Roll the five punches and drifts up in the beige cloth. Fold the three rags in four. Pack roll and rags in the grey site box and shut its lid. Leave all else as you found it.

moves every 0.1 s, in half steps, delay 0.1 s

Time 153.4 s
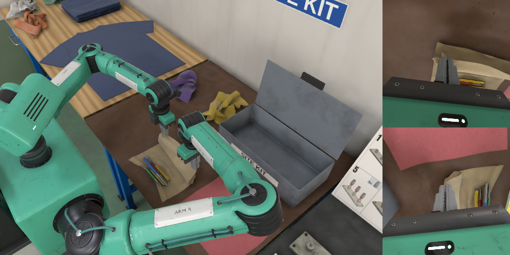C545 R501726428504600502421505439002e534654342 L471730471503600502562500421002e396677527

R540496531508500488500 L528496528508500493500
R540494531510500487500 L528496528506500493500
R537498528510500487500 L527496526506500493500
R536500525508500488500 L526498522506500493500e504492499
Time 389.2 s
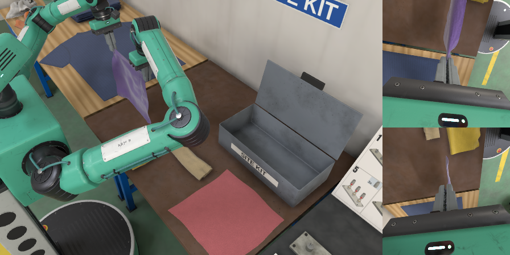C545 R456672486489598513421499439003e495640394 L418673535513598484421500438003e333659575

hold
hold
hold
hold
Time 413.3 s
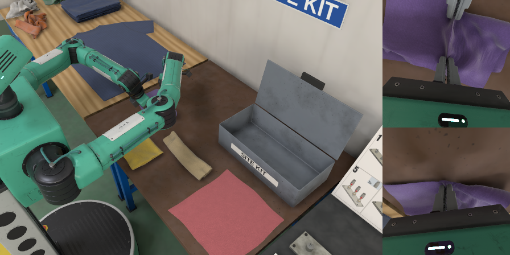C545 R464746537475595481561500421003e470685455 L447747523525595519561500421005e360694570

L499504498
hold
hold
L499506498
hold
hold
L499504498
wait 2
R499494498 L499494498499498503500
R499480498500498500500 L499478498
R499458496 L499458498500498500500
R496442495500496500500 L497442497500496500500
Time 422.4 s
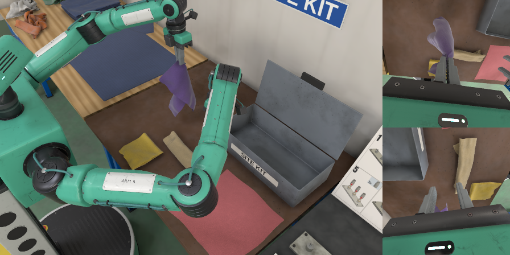C545 R517693453487598516433503426040e499661357 L488669503506600494562492422003e401646533

hold
hold
hold
hold
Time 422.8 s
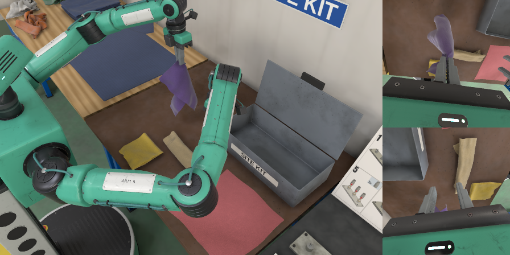C545 R517693453487598516433503426040e499661357 L488669503506600494562492422003e401646533

hold
hold
hold
hold
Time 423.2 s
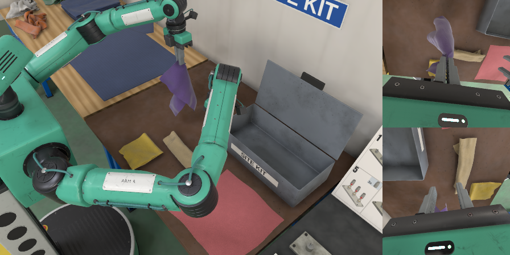C545 R517693453487598516433503426040e499661357 L488669503506600494562492422003e401646533

hold
hold
hold
hold
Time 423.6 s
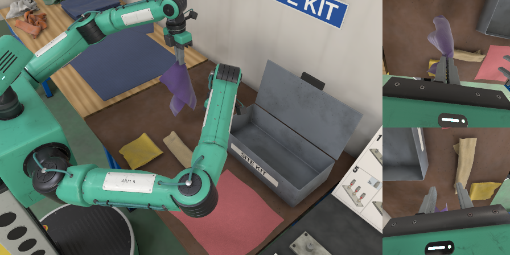C545 R517693453487598516433503426040e499661357 L488669503506600494562492422003e401646533

hold
hold
hold
hold
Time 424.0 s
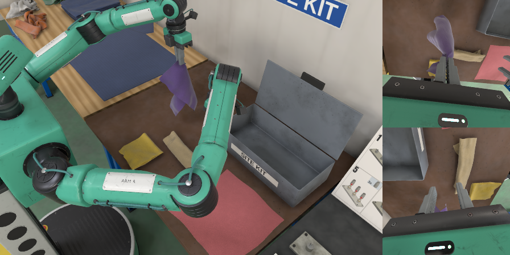C545 R517693453487598516433503426040e499661357 L488669503506600494562492422003e401646533

hold
hold
hold
hold
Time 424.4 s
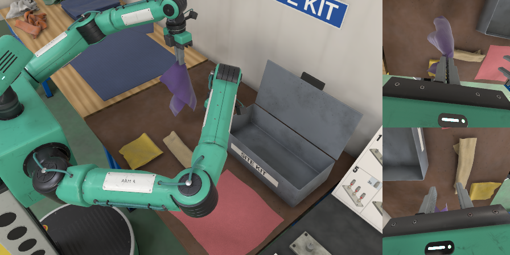C545 R517693453487598516433503426040e499661357 L488669503506600494562492422003e401646533

hold
hold
hold
hold
hold
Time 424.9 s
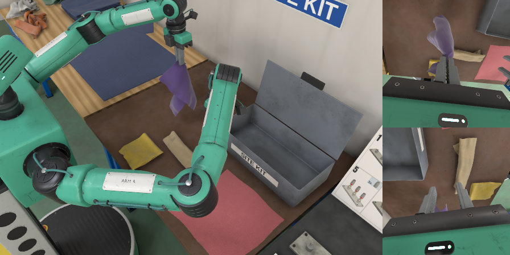C545 R517693453487598516433503426040e499661357 L488669503506600494562492422003e401646533

hold
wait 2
L497498499
L507504491501500502500e512496480
L519510482
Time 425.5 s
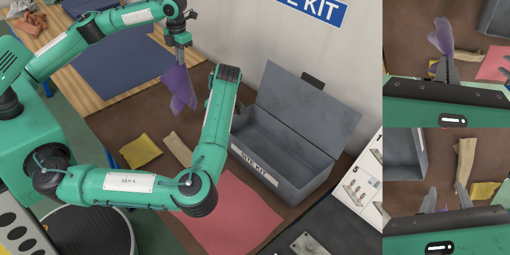C545 R517693453487598516433503426040e499661357 L488669503505600494562492422003e401646532

L530514473501502504500
L533520474
L518524486503502501500
L497524503502502499500
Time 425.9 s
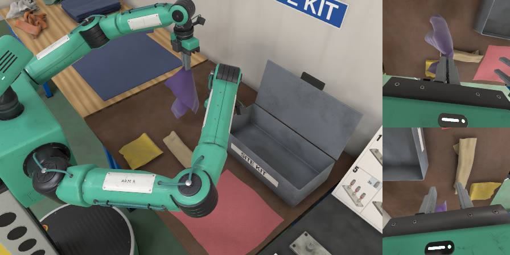C545 R517693453487598516433503426040e499661357 L494673498503600494561494421003e406647525

L480524521499504496500
L469526536497506497500
L462528545497506497500
L457530549496508495500e459526566
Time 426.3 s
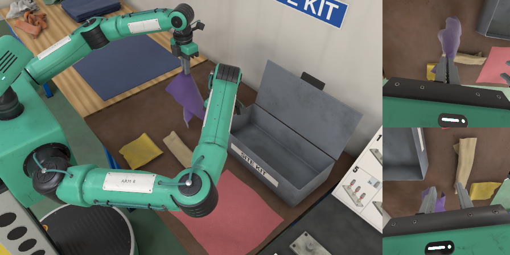C545 R517693453487598516433503426040e499661357 L492679502504600494559493420003e404651532

L458530547496510495500e459524559
L461530543497510497500e463524549
L464530540497510497500
L466528539499512496500
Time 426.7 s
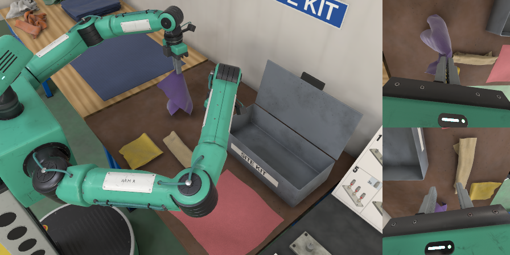C545 R517693453487598516433503426040e499661357 L483686512507599491553489416003e394656546

L466530539499514496500
L466530539499514496500
L465530537499514496500
L467530537499516496500
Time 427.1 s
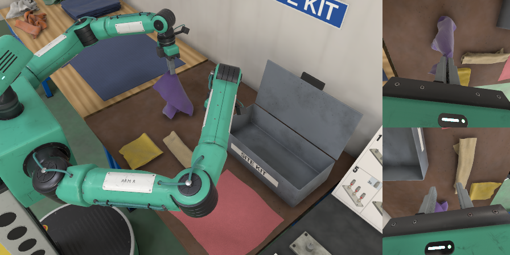C545 R517693453487598516433503426040e499661357 L477693521509599489544486411003e386662555

L469532536499518496500
L467532537499518496500
L467534537499518496500e463526525
L469532536498518494500e460524524
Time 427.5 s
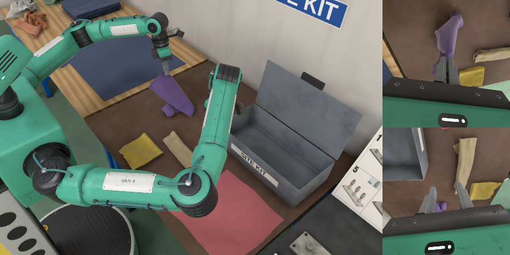C545 R517693453487598516433503426040e499661357 L469702530510599486530484406003e375670564

L469534536498518494500e458528523
L468536538498520494500
L469536536497520493500
L469536536499520492500
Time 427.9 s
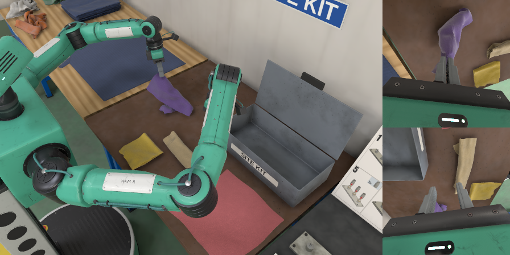C545 R517693453487598516433503426040e499661357 L463709537512598483516481403003e368675568

L469536536499520492500
L472534533499520492500
L471536531499518492500
L473534530497518493500
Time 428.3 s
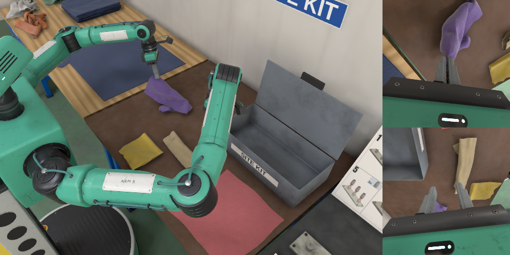C545 R517693453487598516433503426040e499661357 L457717546515597480500479402003e358682572

R497498499 L472534533497518493500
L472536533499518492500e462518508
L470538533498518490500
L471536531498518490500
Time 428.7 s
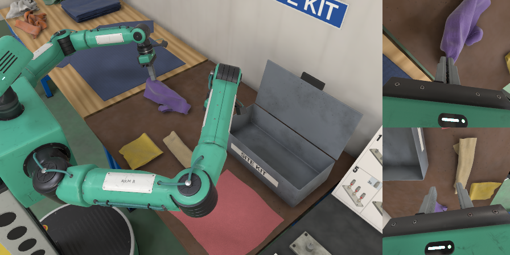C545 R517693453487598516433503426040e499661357 L451727554519595475483478404003e347688575

L475534529498518490500
L478528526499514492500
L483520517500510496500
L489512511500506496500
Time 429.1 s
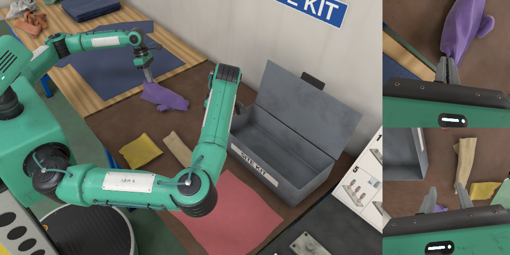C545 R517693453487598516433503426040e499661357 L446733559522593471471478407003e341692575

L495504504
hold
hold
hold
hold
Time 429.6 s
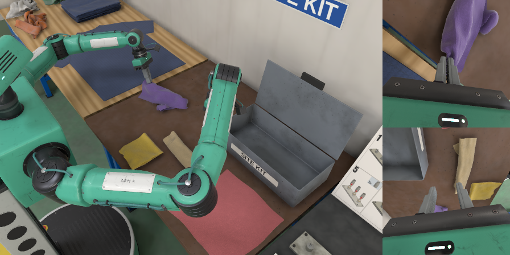C545 R517693453487598516433503426040e499661357 L445735561523593471468479408003e339693576

L499498498
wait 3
R495500509500506500500 L502504499
R492504518498512501500 L507508502
R488508530496518500500 L513514506
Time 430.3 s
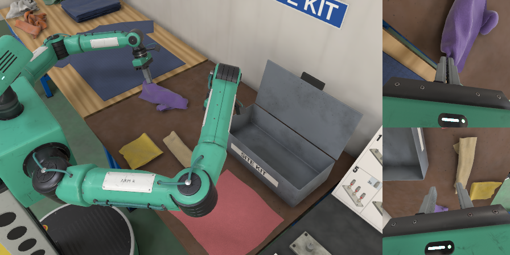C545 R516693454487598516431503428040e499661358 L446736561523593471468479408003e340693575

R484510541494524500500 L516518507
R479512551494528500500 L517520506
R479514556494532500500 L517518506
R478514554494530500500 L513510506
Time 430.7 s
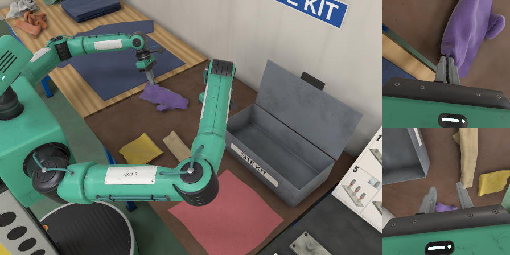C545 R514696463489598514420500440040e500659365 L449740562523593471468479408003e343695575

R479514551494528500500 L509504505500500500507
R479514551494528500500e500490554 L503500503
R477516552495528498500e498488555 L501498502499500498510
R476516553495528498500 L501496502
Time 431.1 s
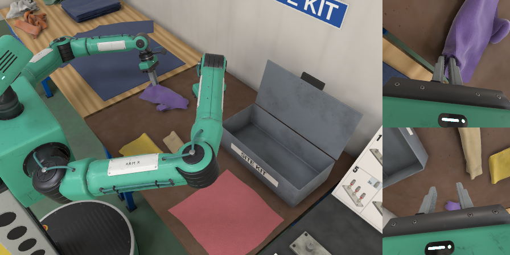C545 R510699475491599511408496460040e501657377 L452742563522593470468478408010e346696574

R474520555493530498500 L499494503500500500508
R475524557493530498500 L501494502
R474526560495528498500 L500492500503502501505
R472532560495530498500 L496480495506504504500
